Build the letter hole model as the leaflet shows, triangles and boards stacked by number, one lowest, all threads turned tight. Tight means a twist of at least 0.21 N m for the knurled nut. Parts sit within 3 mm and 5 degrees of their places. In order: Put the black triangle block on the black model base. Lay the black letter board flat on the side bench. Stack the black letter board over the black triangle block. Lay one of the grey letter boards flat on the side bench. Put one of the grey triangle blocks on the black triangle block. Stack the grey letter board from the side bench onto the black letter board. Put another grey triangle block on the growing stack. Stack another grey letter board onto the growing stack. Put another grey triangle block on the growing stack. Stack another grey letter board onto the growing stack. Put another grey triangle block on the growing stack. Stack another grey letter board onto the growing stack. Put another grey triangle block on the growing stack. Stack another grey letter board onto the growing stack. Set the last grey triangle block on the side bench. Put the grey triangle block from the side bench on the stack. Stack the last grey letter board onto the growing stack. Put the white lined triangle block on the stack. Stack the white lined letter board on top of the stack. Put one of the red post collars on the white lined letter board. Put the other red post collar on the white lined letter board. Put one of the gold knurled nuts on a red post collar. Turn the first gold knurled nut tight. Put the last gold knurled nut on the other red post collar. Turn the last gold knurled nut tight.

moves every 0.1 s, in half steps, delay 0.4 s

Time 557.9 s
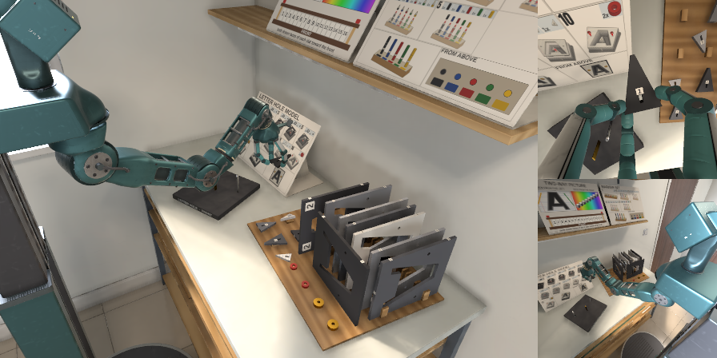C533 R495673549515599502486504401034t500490651i546526653m489506653e444650489

R380516510497480503500
R392512507499480502500
R409508503499482502500
R433506498499488502500
R453504497501492503500
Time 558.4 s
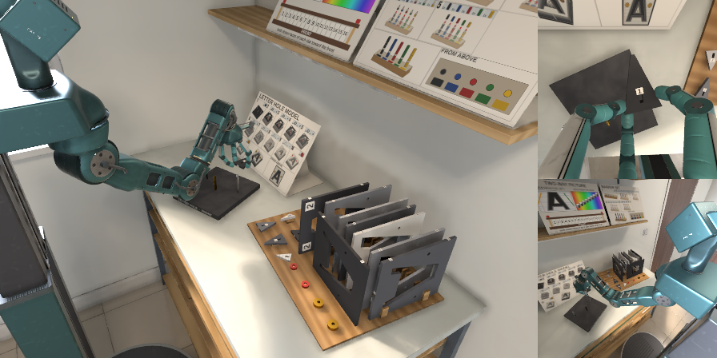C533 R462678554512599499505499400034t500490651i546526653m489506653e428661492

R475502498
R491502500499498502500
hold
R502498501
R503500499
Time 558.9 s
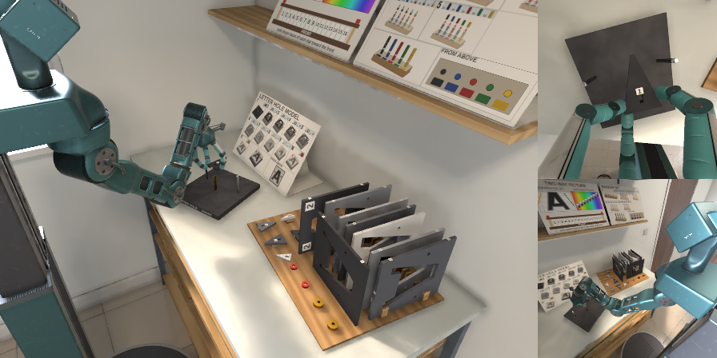C533 R440681554511599501518499402034t500490651i546526653m489506653e417667491

R501512498503498499500
R501526498
R502530496505498498500
R501530498505498498500
R499528497
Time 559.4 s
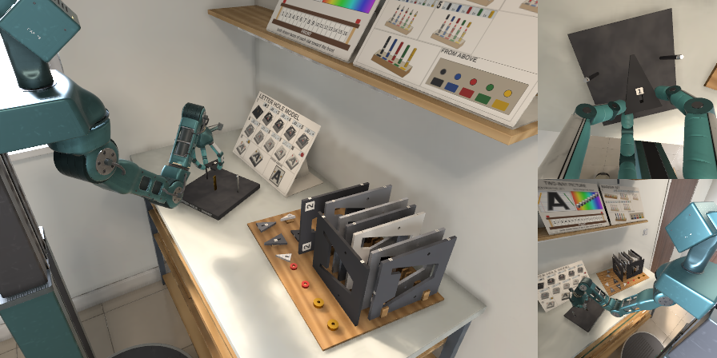C533 R439681554511599500519498402034t500490651i546526653m489506653e417667491

R498526499
R500520500
R500514500
R500512500
R500512500
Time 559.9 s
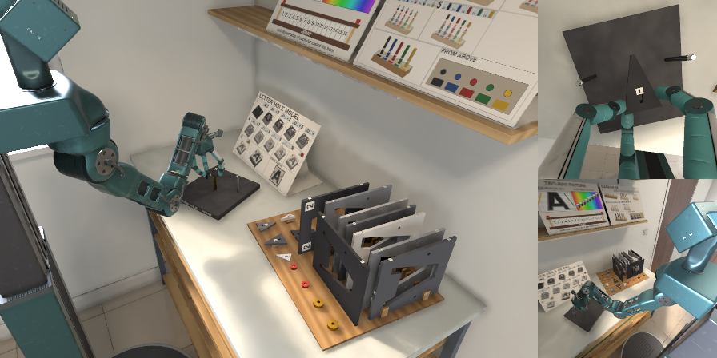C533 R439688553512599504521501402034t500490651i546526653m489506653e415672486

hold
hold
hold
R500516500
R500532500
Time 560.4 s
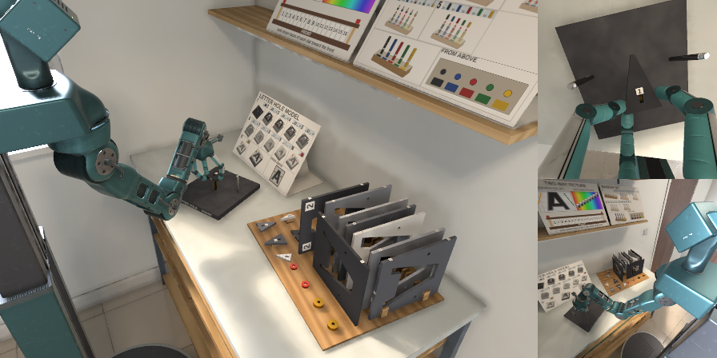C533 R439693553512599504521501402034t500490651i546526653m489506653e414673484

R501540498
R501540498
R501540498
R501538498
R500530500
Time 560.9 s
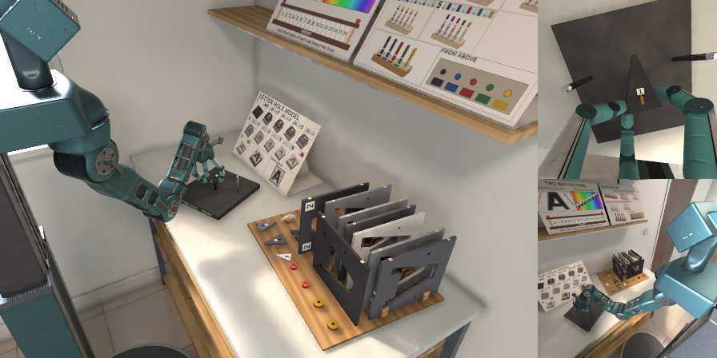C533 R439697554512599504521501402034t500490650i546527653m489506653e413675482

R500522500
Rt500497502
R500514500t500496503m503499499
Rm502499500
Rt500499502i492495499m501500500
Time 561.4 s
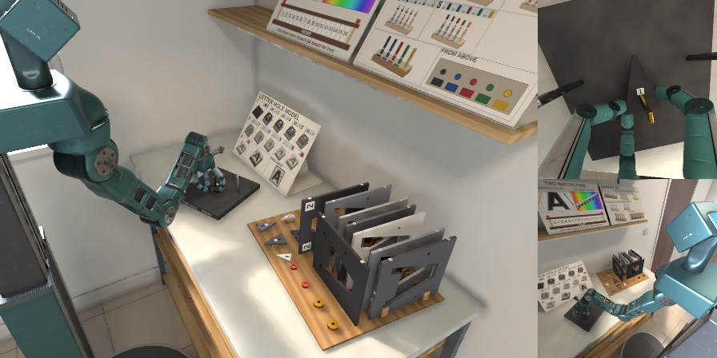C533 R439705554512599504521502402034t500490650i546527653m489506652e412677480

R502512501i493496499
R502508501t500499502
R502504501498500499500
R502502501
Rm502499499
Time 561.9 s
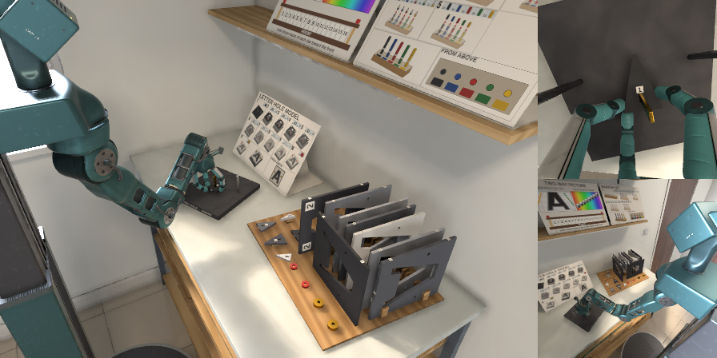C533 R439705553512599505521502402034t500488652i546526653m490506651e412677479

R502504501m503498499
Ri494497500
Rt500495499i506504500m496502500
Ri510506500
Rt500495499i510506499
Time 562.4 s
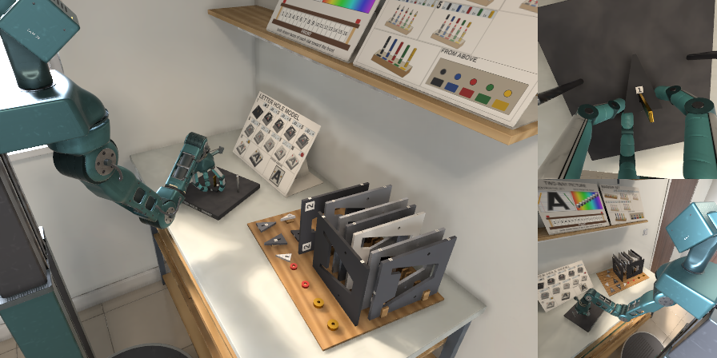C533 R439705553512599504521502402035t500488653i546526653m489506652e412677479

Rt500495499i504502500m496502500
Rt500494499i498499500m496502499
Rt500492501m496503500
Rt500496502i496498500m494503501
Rt500498503m492505503
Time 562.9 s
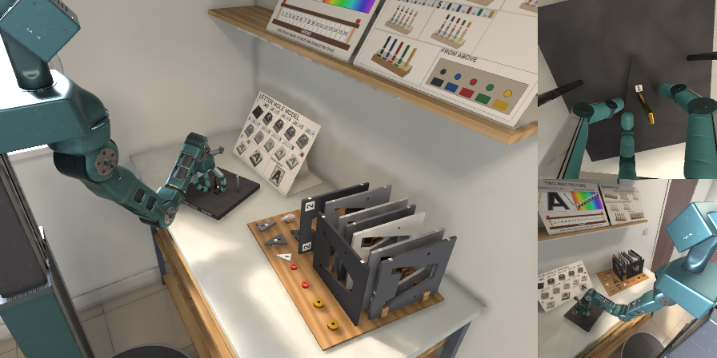C533 R439705554512599504521502402044t500485652i554531653m488507651e412677479

Rt500502502m492505503
Rt500502502m494503503
Rm497502502
Rt500500501m500500502
Rt500499500m503498501
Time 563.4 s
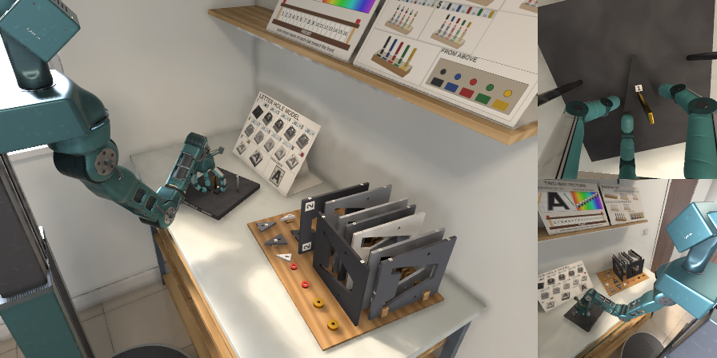C533 R439705553512599504521502402051t500479653i551529653m482510651e412677479

R501504498
R500496500t500498498m501499499
R502484501t500497498
R502460501t500499498
R500442500t500501500i501500500m499500501
R500432500t500502500
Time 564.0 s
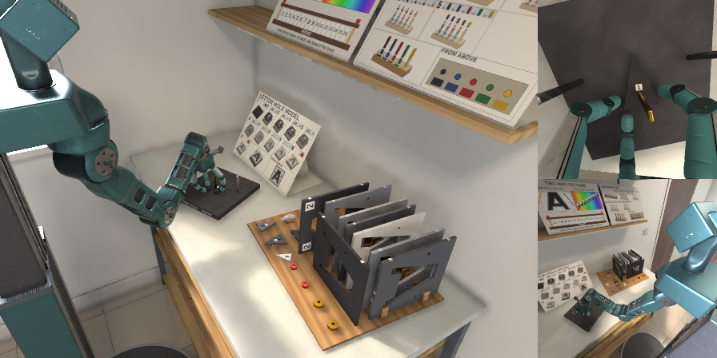C533 R439705553512599504521502402049t500479654i551529653m483510652e412677480

R500434500t500502500
R500434500
R500440500t500501500
R500462500
R500486500
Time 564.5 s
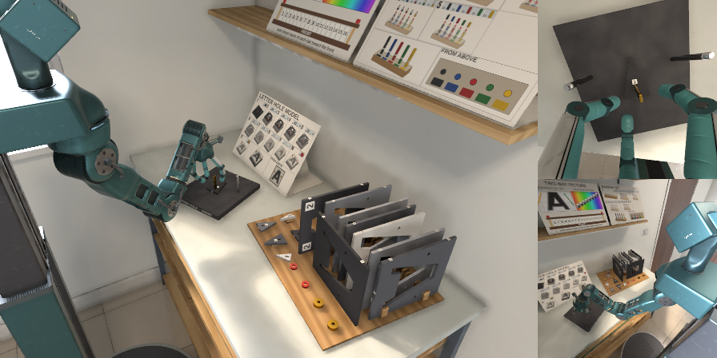C533 R439692553512599504521502402050t500479653i551529653m482510652e414674484

hold
hold
R526498492497504501500t500497500i498499500m498501500
R556492481494508504500i493496500
R586484468490510507500i490494500m498501500
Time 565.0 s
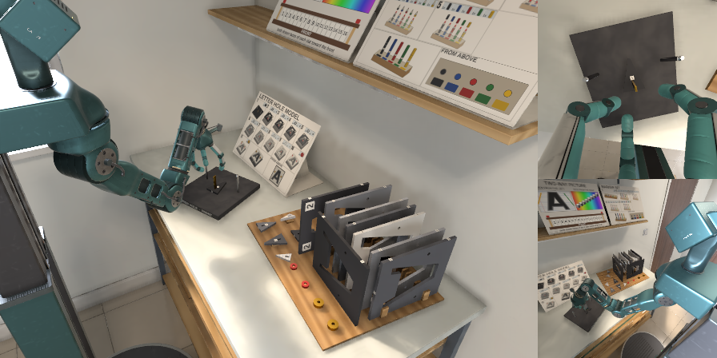C533 R439682553512599504521502402050t500480652i551530653m483510652e416669489

R607478456490514509500i490494500
R616474447490516509500i490494500
R616472442492516508500i490494500
R611468438495514506500i489494500
R606466434495512506500i489494500
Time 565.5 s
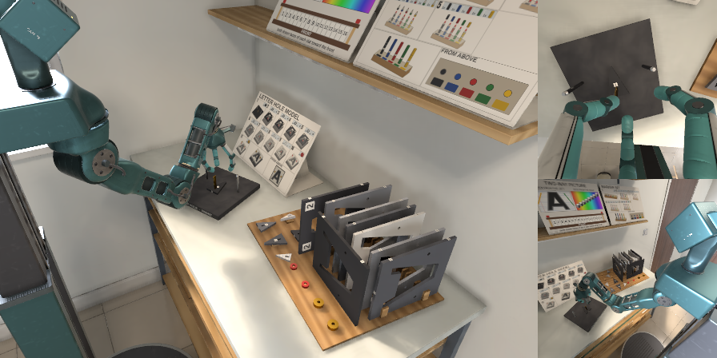C533 R452679549509600498515497401047t500477652i544525653m481511652e423666490

R605464431496512505500i489494500
R602464427497512503500i490494500
R598462423499512502500t500505498i495497498m506496497
R594460422501510503500t500499500i498499500m499500500
R591460418502508501500t500499500i498499500
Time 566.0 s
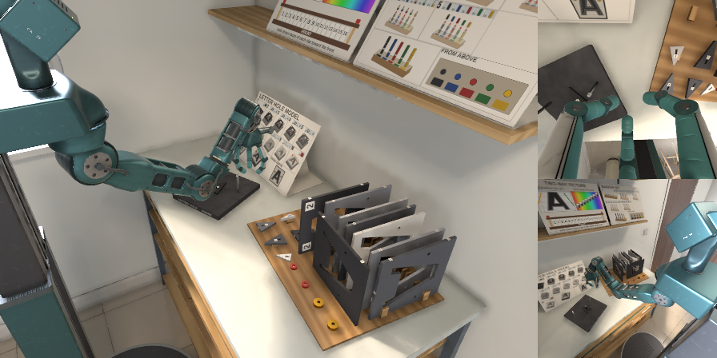C533 R485670530500600491501491400035t500477652i527516653m480511652e447653484

R588458415503508499500
R582458410503508499500
R577458405503506497500
R573464401502504496500
R565470398501504498500
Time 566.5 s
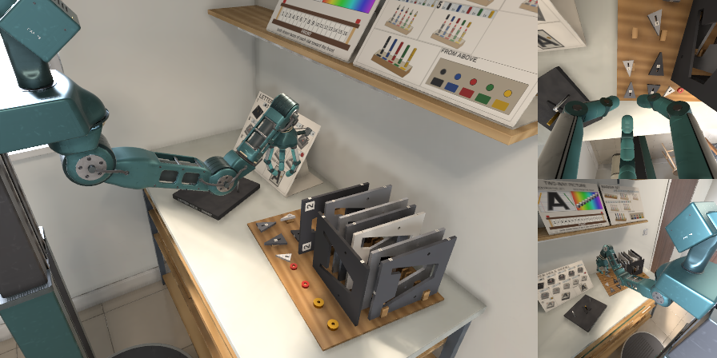C533 R509661511497600492493491401030t500477652i521512652m481511652e461642475

R557478392502504501500
R550486384
R544492377502500501500
R536496376502500501500
R529496375503500499500
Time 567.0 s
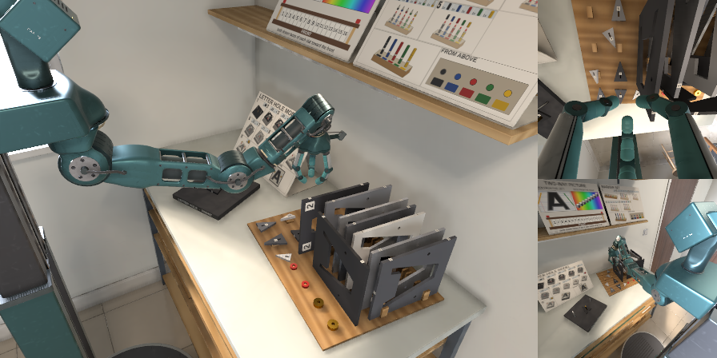C533 R529651485498600494488494401030t500477652i520512652m480512652e473629459

R524494377503498497500
R517494387503498497500
R511494406503500497500
R508496429503500497500
R504496451502500496500
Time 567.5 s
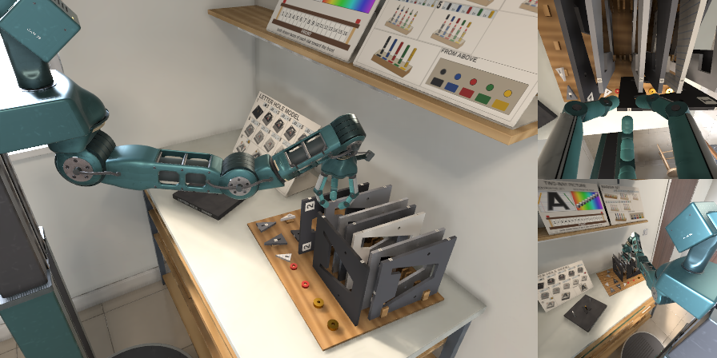C533 R539649452497600497488496401030t500477652i520512652m480512652e478619439

R501498474
hold
R500500500
hold
R500504500
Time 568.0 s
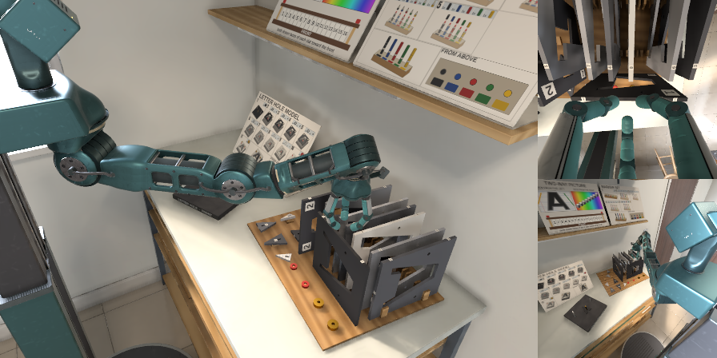C533 R542648432500600500488500401030t500477652i520512652m480512652e478611425

R500528500
R499552502
R499554502500502500500
R502542501
R500528500
R498520499
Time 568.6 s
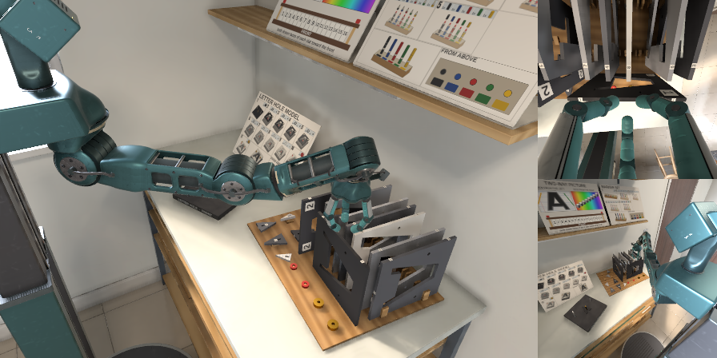C533 R542650431500600500488500401030t500477652i520512652m480512652e478613424

R500516500
R500516500
R500512500
R500504500
hold
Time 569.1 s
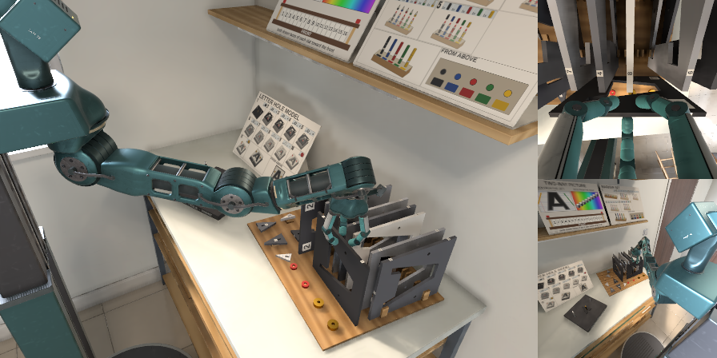C533 R542661432500600500487500401030t500477652i520512652m480512652e477621424

hold
hold
Rt500502500i498499500m502499500
Rt500504500i496498500m504498500
Ri496498500
Rt500504500i496498500m504498500
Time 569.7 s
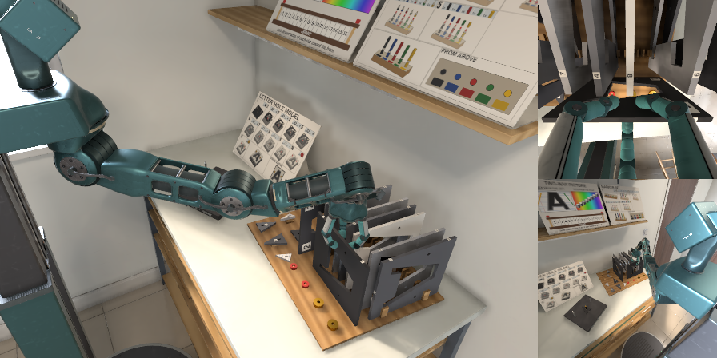C533 R542663432500600500487500401030t500477652i520512652m480512652e477622424

Rt500504500i496498500m504498500
Rt500504500i496498500m504498500
Rt500504500i496498500m504497500
Rt500504500i496497500m505497500
Rt500504500i495497500m501500500
Rt500505500i500500499m500500499
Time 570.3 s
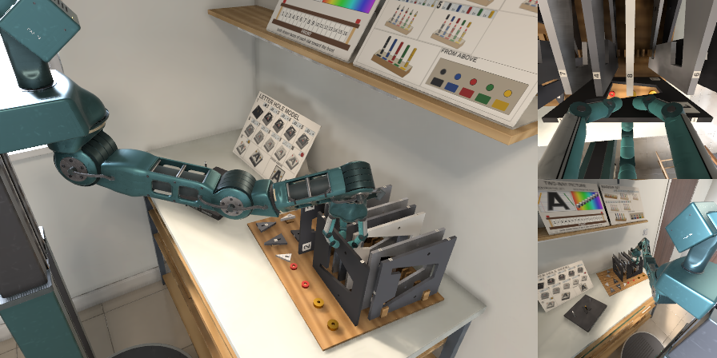C533 R542663432500600500487500401019t500483652i515509652m485509653e477622424

Rt500501500i498499499m504498498
Rt500512493i483491489m521488487
Rt500523484i469482475m535480473
Rt500530477i464479464m541476460
Rt500525481i467481468m542476459
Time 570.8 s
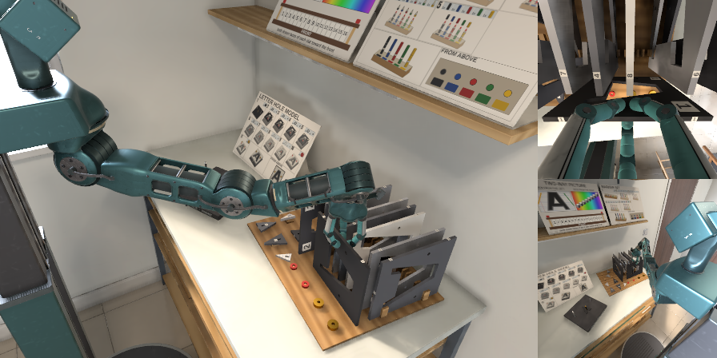C533 R542663432500600500487500401011t500489653i511506653m486508653e477622424

Rt500525481i467481467m541476462
hold
hold
R500490500
R500476500
